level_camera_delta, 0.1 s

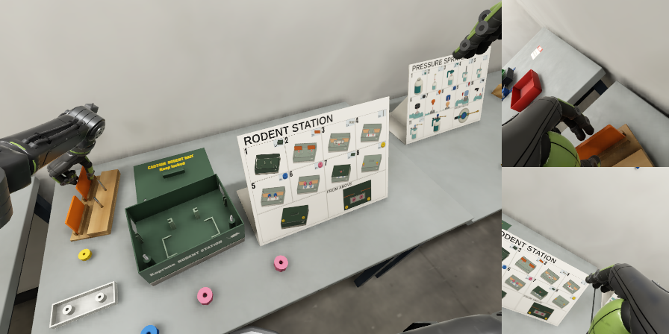R 308 149 286, 0 100 0, -20 0 98, 96, tips 15 -12 123, 21 106 124, 4 106 125, -13 107 122, -28 104 102. L -493 557 439, -1 100 0, 98 1 21, 27, tips 15 -26 124, 24 -68 125, 7 -68 125, -10 -40 66, -21 -39 60. Base. Camera 626, 0 76 65, 100 0 0

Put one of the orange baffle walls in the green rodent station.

R500500500500500500500 L500500500500500500490t500495500i500505500m500505500r501500500l500500500 B500500500
